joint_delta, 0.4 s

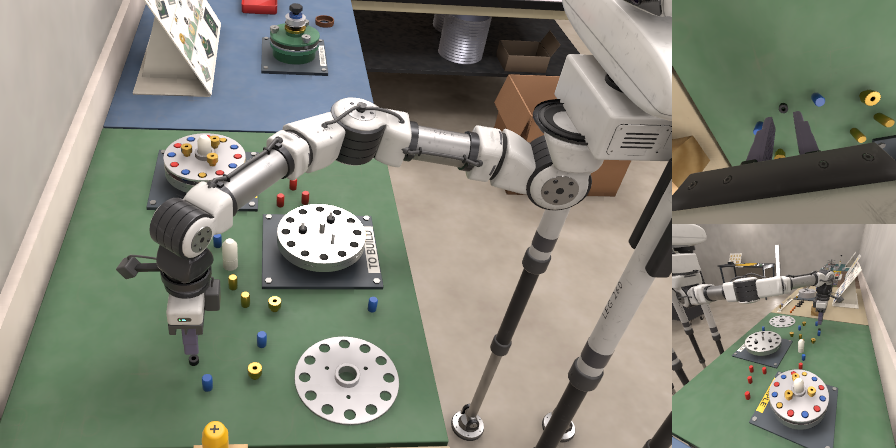R joints 10 99 -94 61 100 -91 51, 849 233 920, 0 0 -100, 1 -100 0, 27. Torso joints 597. Base. Camera 743 895 1729, -11 -75 -65, -99 7 8

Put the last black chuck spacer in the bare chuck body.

R501491498503493507501500 B500500500
